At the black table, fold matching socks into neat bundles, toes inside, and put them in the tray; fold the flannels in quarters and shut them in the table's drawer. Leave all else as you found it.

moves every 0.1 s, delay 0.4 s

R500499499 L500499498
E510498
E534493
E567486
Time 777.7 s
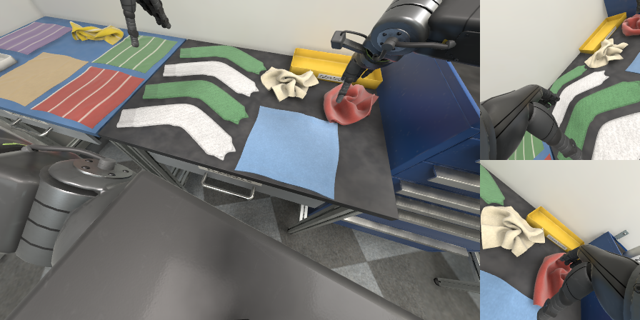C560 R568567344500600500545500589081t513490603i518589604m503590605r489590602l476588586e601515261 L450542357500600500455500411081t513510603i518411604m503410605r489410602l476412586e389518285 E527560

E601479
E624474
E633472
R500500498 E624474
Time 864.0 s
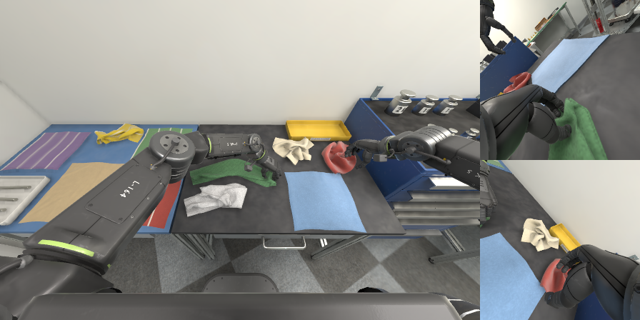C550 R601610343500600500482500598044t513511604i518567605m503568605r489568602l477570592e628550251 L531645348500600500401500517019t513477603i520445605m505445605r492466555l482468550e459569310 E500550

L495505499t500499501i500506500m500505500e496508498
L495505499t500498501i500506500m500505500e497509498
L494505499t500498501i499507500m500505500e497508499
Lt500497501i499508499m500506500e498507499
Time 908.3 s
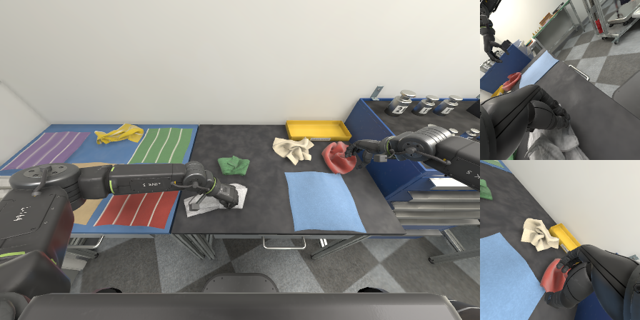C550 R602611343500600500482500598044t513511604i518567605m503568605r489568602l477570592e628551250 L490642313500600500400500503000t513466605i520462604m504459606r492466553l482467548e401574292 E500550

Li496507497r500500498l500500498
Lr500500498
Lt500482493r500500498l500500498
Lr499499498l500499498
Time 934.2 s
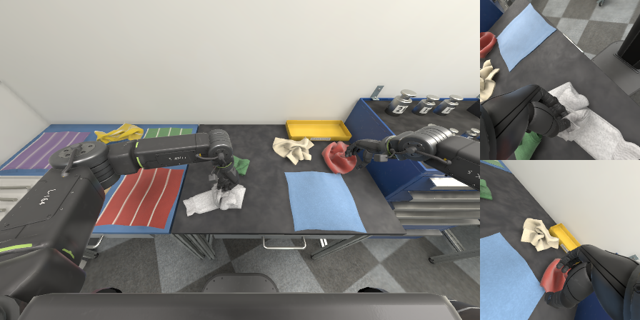C550 R602610343500600500482500598044t513511604i518567605m503568605r489568602l477570592e628551250 L486628324444583497417444496000t515469604i519457605m506461606r491464547l482465543e420568305 E500550

L516514499500502506500e531499506
L512512499500501505500e526501504
L507508499
hold
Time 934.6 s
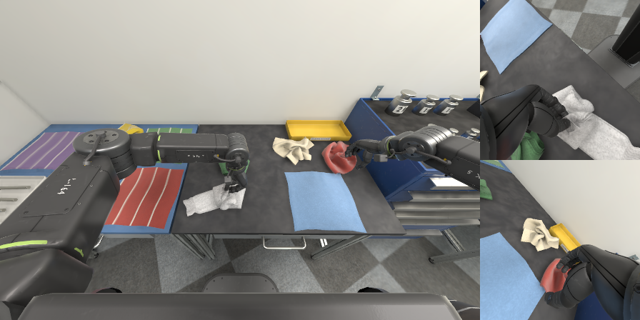C550 R601610343500600500482500598044t513511604i518567605m503568605r489568602l477570592e628551250 L492632324437577498423437499000t515469604i519457605m506461606r491464547l482465543e431564309 E500550

hold
hold
hold
hold
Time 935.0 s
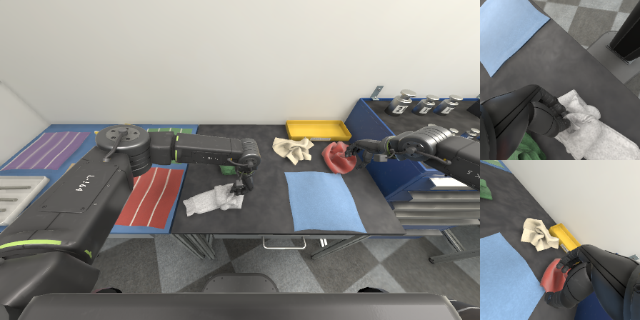C550 R601610343500600500482500598044t513511604i518567605m503568605r489568602l477570592e628551250 L495635324433574499426433500000t515469604i519457605m506461606r491464547l482465543e438565310 E500550

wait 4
L502501497501501498500
L504502496501502497500
L507504494500502495500
L508504493500502493500
L508505493500502493500e498504499
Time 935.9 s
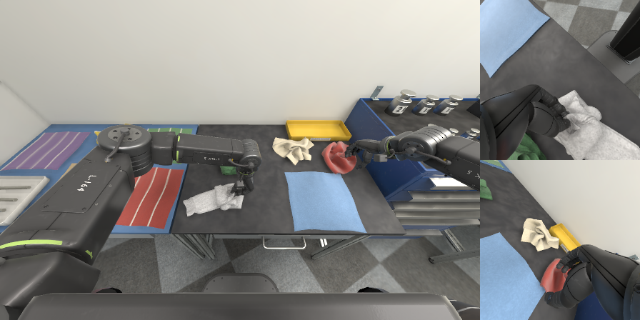C550 R601610343500600500482500598044t513511604i518567605m503568605r489568602l477570592e628551250 L495635324433575499425433500000t515469604i519457605m506461606r491464547l482465543e438565310 E500550

L507504494500502494500e499499500
L505503495e500498500
Le502497501
Re500498502 L501500498500500499500
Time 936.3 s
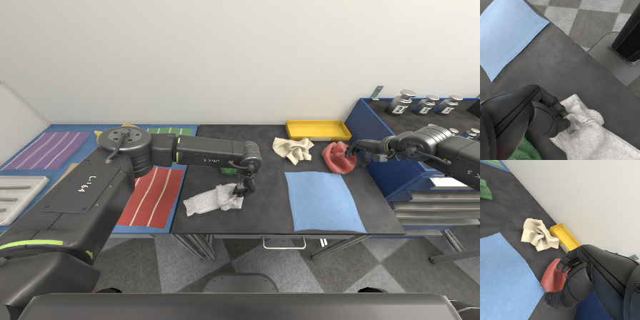C550 R601610343500600500482500598044t513511604i518567605m503568605r489568602l477570592e628551250 L497637323437578501422437501000t515469604i519457605m506461606r491464547l482465543e437566310 E500550

L500500499500500499500
L499499499
hold
hold
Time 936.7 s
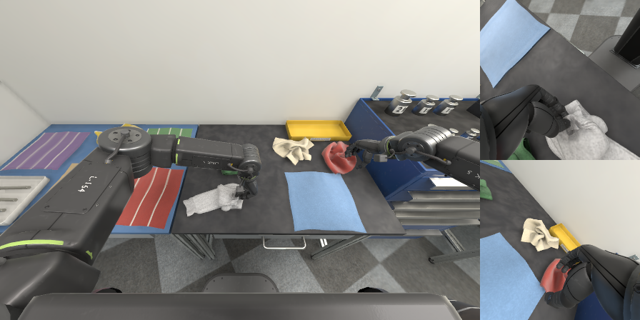C550 R601610343500600500482500598044t513511604i518567605m503568605r489568602l477570592e628551250 L499638322441580502420441502000t515469604i519457605m506461606r491464547l482465543e437565310 E500550

hold
hold
L499500499500500497500t499489496i499503499m498506497
L499500499500500495500t498499499i500494500m500494499r500500501l500500501
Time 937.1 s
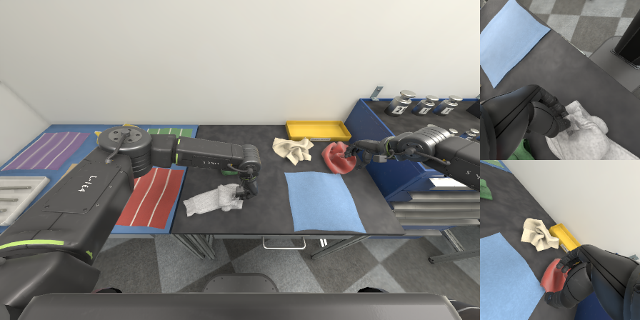C550 R601611343500600500482500598044t513511604i518567605m503568605r489568602l477570592e628551250 L499638322441581502419441502000t515469604i519457605m506461606r491464547l482465543e437565310 E500550

L500500499500500493500t498511500i501484501m500481500r500502506l501501504
L500500499500500492500t498516501i500483501m500479500r500502507l501502506
L501500499500500492500t498516501i500485501m499481500
L502500499500500492500t499509501i500492500m499491500r500500504l500501503
L502500499500500493500t500503500
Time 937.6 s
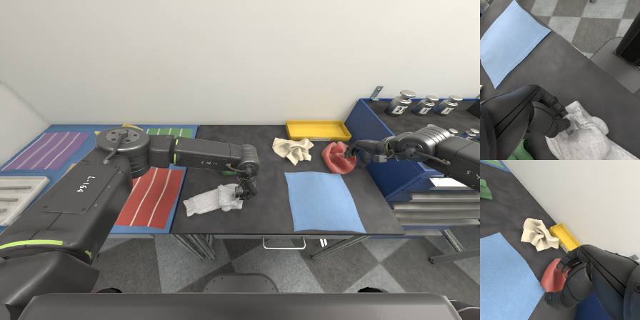C550 R601611343500600500482500598044t513511604i518567605m503568605r489568602l477570592e628551250 L500638322445584501416445502012t513473604i520448605m506450605r491466550l482466545e435566310 E500550

L502501499500500492500l500500501
L503501498500500490500
L504501498499500488500
L505501498499500486500
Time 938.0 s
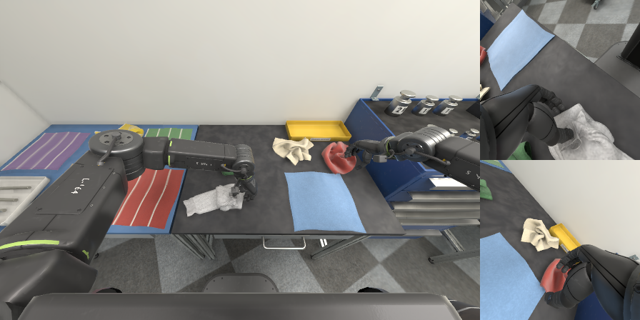C550 R601611343500600500482500598044t513511604i518567605m503568605r489568602l477570592e628551250 L501639322452588501412452502036t512485605i520437606m505437606r491466555l482467549e432567309 E500550

L506501498499500486500
L507501499500500485500
L508502499500500485500
L509502499500500486500
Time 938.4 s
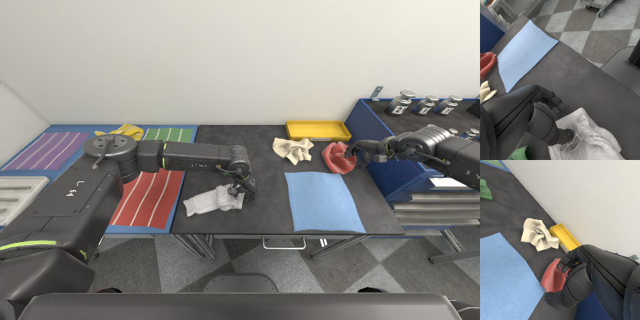C550 R601611343500600500482500598044t513511604i518567605m503568605r489568602l477570592e628551250 L503639321465594501407465503035t512485605i520436606m505437606r491466556l482467550e428569307 E500550

L510503499500500487500
L511502499500500487500
L512503499499500487500
L513502499499500487500
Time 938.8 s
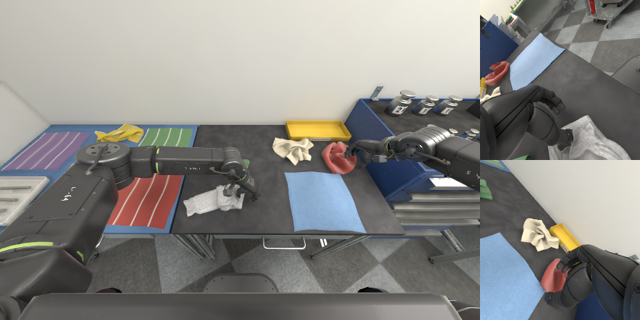C550 R602611343500600500482500598044t513511604i518567605m503568605r489568602l477570592e628551250 L506640321478598501402478503035t512485605i520436606m505437606r491466556l482467550e423573305 E500550

L513502499500500488500
L509502499
L505501499500500495500
hold
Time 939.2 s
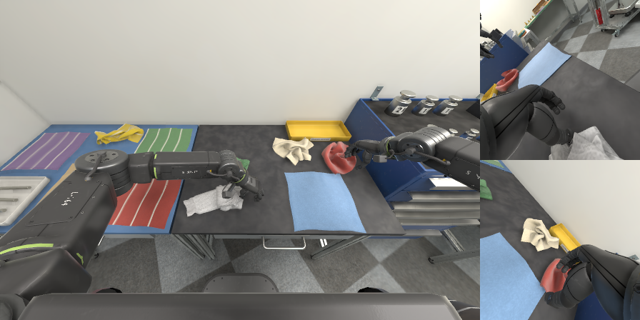C550 R602611343500600500482500598044t513511604i518567605m503568605r489568602l477570592e628551250 L511641321494600500400494503035t513485605i520436606m505437606r491466556l482467550e422577303 E500550

hold
hold
hold
hold
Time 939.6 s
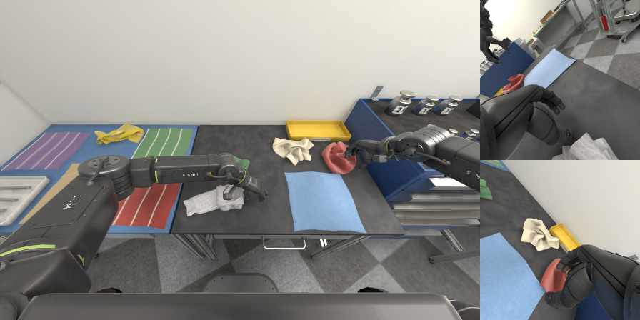C550 R602611343500600500482500598044t513511604i518567605m503568605r489568602l477570592e628551250 L513642321500600500400500503035t512485605i520436606m505437606r491466556l482467550e422580302 E500550

hold
L498489499500498500500
L497479498500497500500
L496468498500496500500
L495465498500496500500
L493469498500496500500
L490475498500495500500
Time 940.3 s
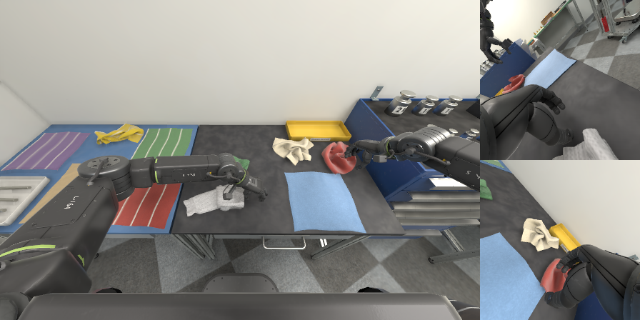C550 R602611343500600500482500598044t513511604i518567605m503568605r489568602l477570592e628551250 L513640321500600500400500502035t513485605i520436606m505437606r491466556l482467550e421579302 E500550

L485485497500495500500e484489497
L478491497500494500500
L470495497500494500500
L461497497500494500500
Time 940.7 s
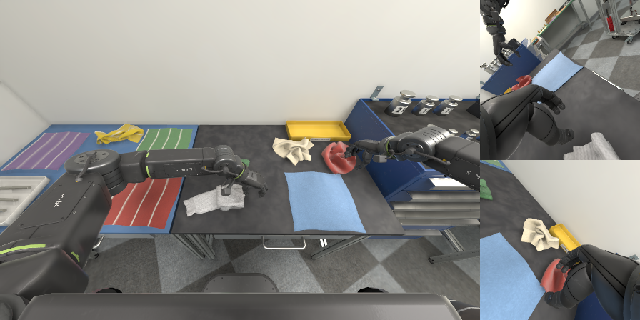C550 R602611343500600500482500598044t513511604i518567605m503568605r489568602l477570592e628551250 L511629321500600500400500497035t513485605i520436606m505437606r491466556l482467550e417574302 E500550

L452498497500494500500
L446498496500494500500
L441498496500494500500e455489467
L440499496499494500500e456487464
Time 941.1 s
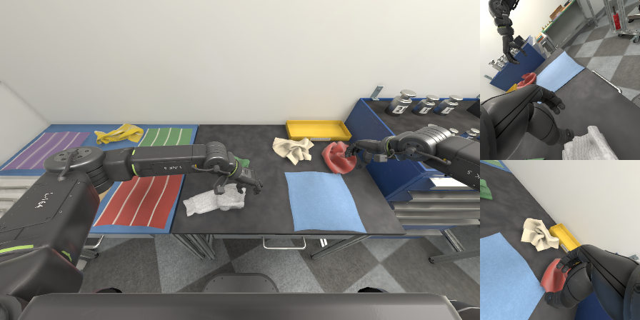C550 R601610343500600500482500598044t513511604i518567605m503568605r489568602l477570592e628551250 L503626320500600500400500490035t513485605i520436606m505437606r491466556l482467550e409571299 E500550

L440499496499494501500
L443499496499494501500
L449499496500494501500
L455501496500494500500
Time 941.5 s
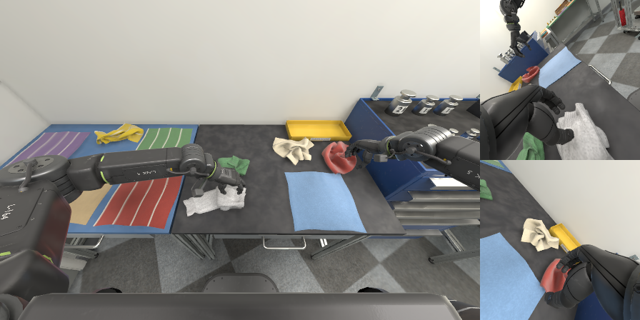C550 R602610343500600500482500598044t513511604i518567605m503568605r489568602l477570592e628551250 L488626320500600501401501484035t513485605i520436606m505437606r491466556l482467550e395568289 E500550

L462506496500495500500
L467513496500495500500
L473520496500496500500
L477526496500496500500
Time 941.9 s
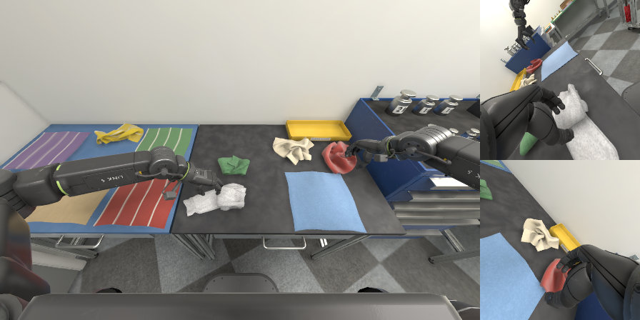C550 R602610343500600500482500598044t513511604i518567605m503568605r489568602l477570592e629551250 L468625318500600500403500476035t513485605i520436606m505437606r491466556l482467550e384565276 E500550

L480528496500496500500
L484526496
L489518497500498500500
L494509498
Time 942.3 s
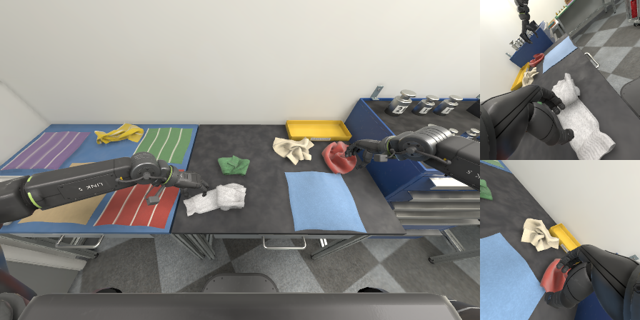C550 R602610343500600500482500598044t513511604i518567605m503568605r489568602l477570592e629551250 L458631317501600500404501472035t513485605i520436606m505437606r491466556l482467550e380565269 E500550

hold
hold
hold
L501504499
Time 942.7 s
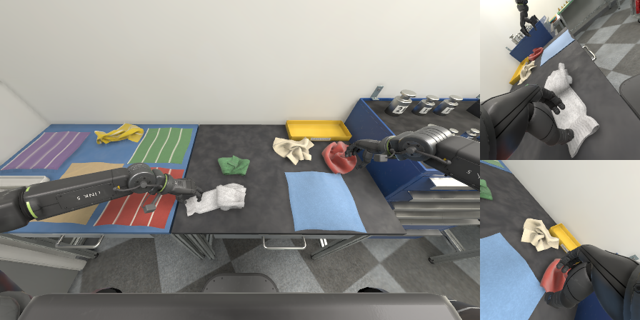C550 R602610343500600500482500598044t513511604i518567605m503568605r489568602l477570592e629551250 L454638316501600500405501469035t513485605i520436606m505437606r491466556l482467550e379567267 E500550

L502509499
L504514499
L504517500
L504517499e506507508
L504515499e505505507
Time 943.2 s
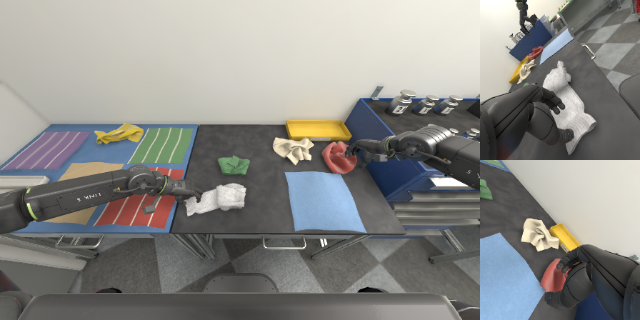C550 R602610343500600500482500598044t513511604i518567605m503568605r489568602l477570592e629551250 L454639316501600500405501469035t513485605i520436606m505437606r491466556l482467550e379567267 E500550

L502509499
hold
L500503499
L500503499
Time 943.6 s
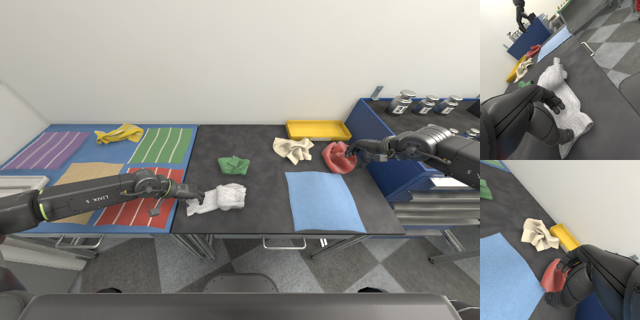C550 R602610343500600500482500598044t513511604i518567605m503568605r489568602l477570592e629551250 L456645317501600500405501469036t512485605i520436606m505437605r491466556l482467550e381569269 E500550

Lt501499500
Lm501499500
hold
Lt501498500
Lm500498500
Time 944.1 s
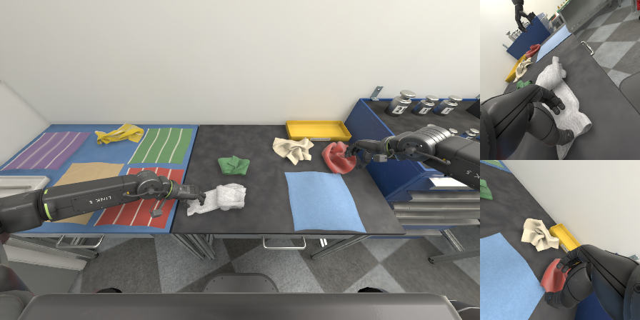C550 R602611343500600500482500598044t513511604i518567605m503568605r489568602l477570592e628551251 L456645317500600500405500469036t512486604i520437605m506437605r491466556l482467550e381570270 E500550

L500503499t501494500i500505500m500504500
L501503499
L502503500i500505500
L503503500t500495500i500506500m500505500
L503503500t500495500i500505500
L502503500i500506500m500504500
L502503500t500495500i500506500m500504500
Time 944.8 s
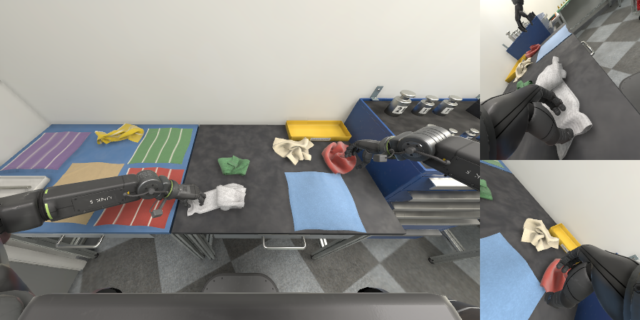C550 R602611343500600500482500598044t513511604i518567605m503568605r489568602l477570592e628551251 L457645317500600500405500469028t512482605i520442605m506441605r491466556l482467550e381570270 E500550

L502503500t501494500i500506500m500504501
L503503500i500506500m500504501
L503503500t501494500i500506500m500505500
L503503500t500494500i500506500m500506500
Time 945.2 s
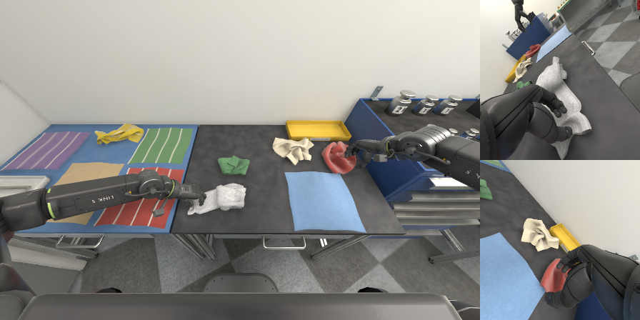C550 R602611343500600500482500598044t513511604i518567605m503568605r489568602l477570592e628551251 L458645317500600500405500469020t512480605i520447606m506446605r491466556l482467550e382570271 E500550

L502503499t500494500i500507500m500506500
L502503499t500494500i500507499m500505500
Lt501493500i500506498m500506500
Lt501497499m500506499
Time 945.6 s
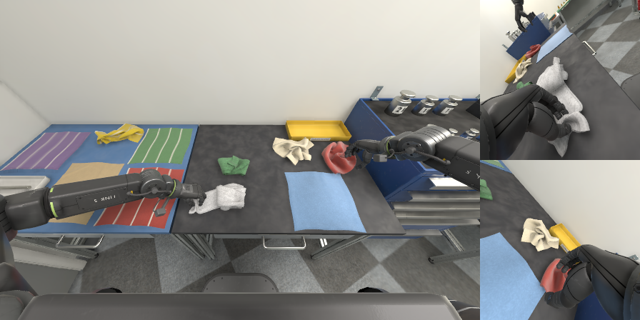C550 R602611343500600500482500598044t513511604i518567605m503568605r489568602l477570592e628551251 L459645318501600500405501469009t512474605i520454606m506452605r491466556l482467550e382571272 E500550

Lm499507499
Lt501489497i498502499m499504498r500500499
Lt502482495i498504498m499505496r500500498l500500498
Lt503477493i497507497m499507495l501500498
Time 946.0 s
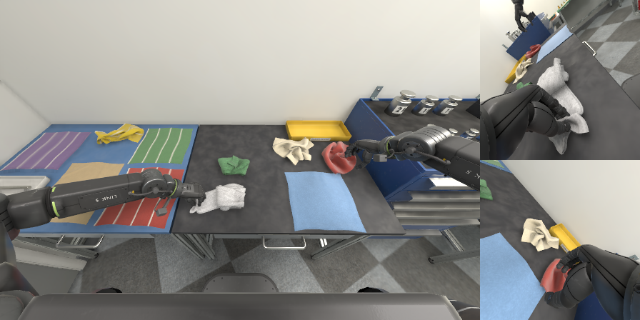C550 R602610343500600500482500598044t513511604i518567605m503568605r489568602l477570592e628551251 L460645318500600500405500469002t512473606i521460605m506457606r491466556l482467550e383571272 E500550

Lr500500497
Ll501499498
Lr500500498
L500498499500500501500r500500498l500500498
L500492500499500502500r500500498l500500498
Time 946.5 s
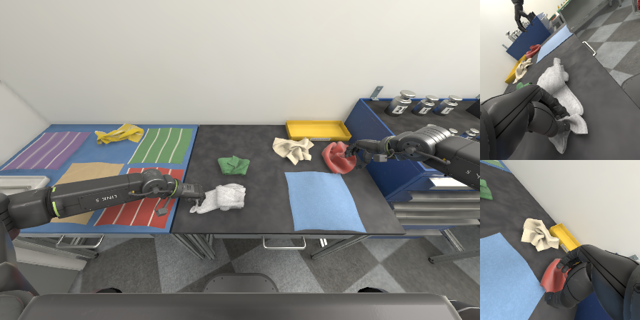C550 R602610343500600500482500598044t513511604i518567605m503568605r489568602l477570592e629551251 L460645318501600500405501469000t512471605i521459605m506457606r491466553l483467548e383571272 E500550

L502486501499500504500r500500498
L504480502498501505500r500500498l500500498
L507476502498503507500r500499498l500499498
L509475503498504508500r500499498
L512476503498504509500
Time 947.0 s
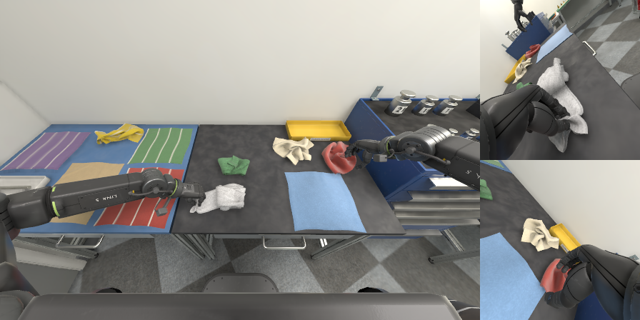C550 R602610343500600500482500598044t513511604i518567605m503568605r489568602l477570592e629551250 L460643318499600499405498469000t512471605i521459605m506457606r492466550l482467545e383570272 E500550

L514478503498504509500r500499499l500499499
L515481504498505509500r500499499e516491525
L516482504498505510500
L517484504498506510500r500499499
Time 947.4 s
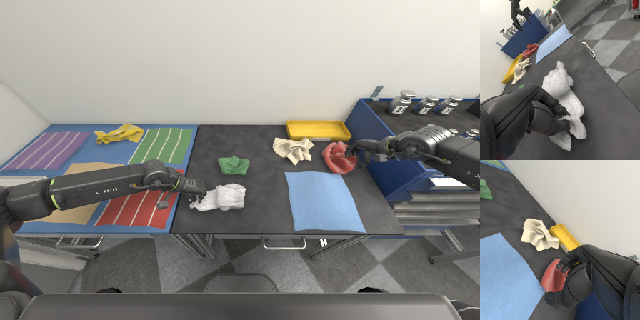C550 R602610343500600500482500598044t513511604i518567605m503568605r489568602l477570592e629551250 L462636319490599497404490472000t512471605i521459605m506457606r492465548l482466543e385568277 E500550

L518485503498506510500
L519488503498506510500
L519491502498506511500
L520494502498506511500
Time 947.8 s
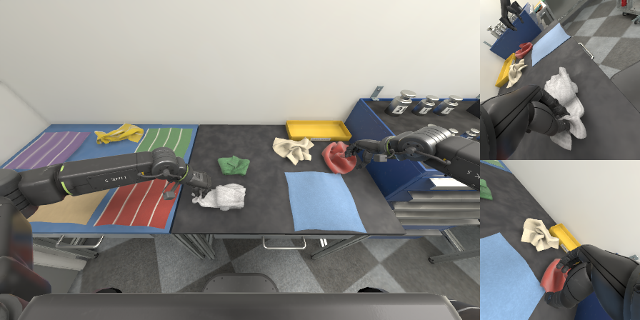C550 R602610343500600500482500598044t513511604i518567605m503568605r489568602l477570592e628551250 L467630320479598496405479478000t512471605i521459605m506458605r492464547l482465543e390565284 E500550

L519498502498506511500
L520500501499506511500
L519503501499506510500
L519504500499506510500e532494521
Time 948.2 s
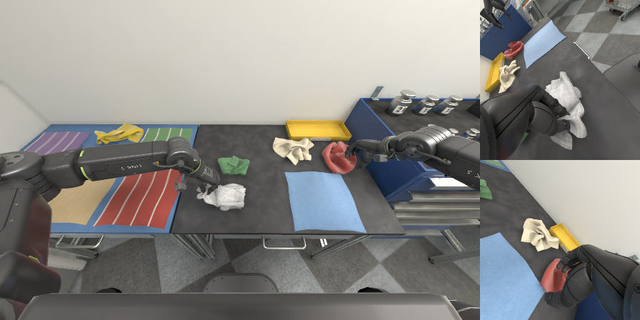C550 R602610343500600500482500598044t513511604i518567605m503568605r489568602l477570592e628551250 L473627321467594495407467485000t512471605i521459605m506458605r492464547l482465542e398563293 E500550

L519504500499506510500e533492520
L519505499500505509500e536487520
L518506499500504509500e536487518
L517509499500504508500e533497514
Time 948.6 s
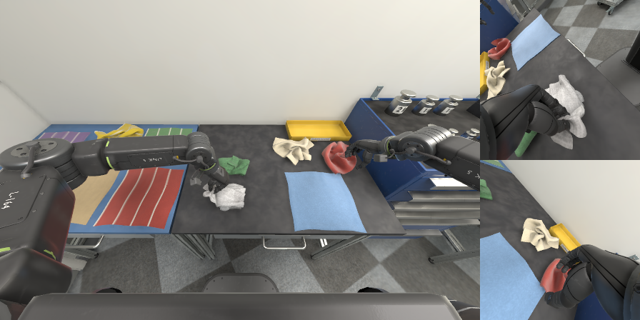C550 R602610343500600500482500598044t513511604i518567605m503568605r489568602l477570592e628551250 L478627322457590496410457491000t512471605i521459605m506458605r492464547l482465542e408563301 E500550

L517511499500503508500e531511510
L516514499500503507500e526519506
L515514499500502506500e526519505
L511510499501502504500e518513503
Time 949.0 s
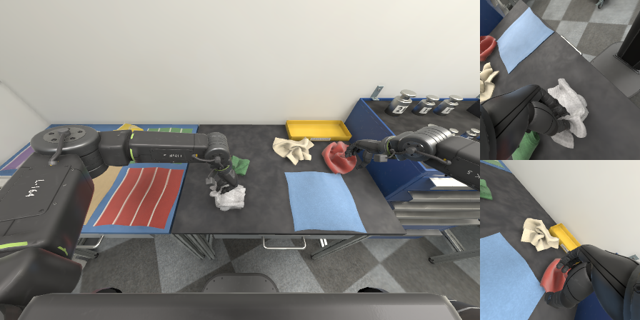C550 R602610343500600500482500598044t513511604i518567605m503568605r489568602l477570592e628551250 L484629322448585498415448497000t513471605i521459605m506458605r492464547l482465542e419559307 E500550

hold
hold
hold
hold
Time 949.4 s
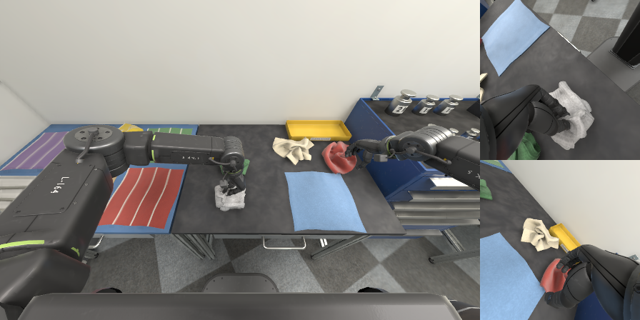C550 R602610343500600500482500598044t513511604i518567605m503568605r489568602l477570592e628551250 L489633322441581499419441499000t513471605i521459605m506458605r492464547l482465542e428564308 E500550

L501503499500500498500
L504505498500501496500e503498501
L507507498500501495500e503498501
L507507498500501494500e502497501
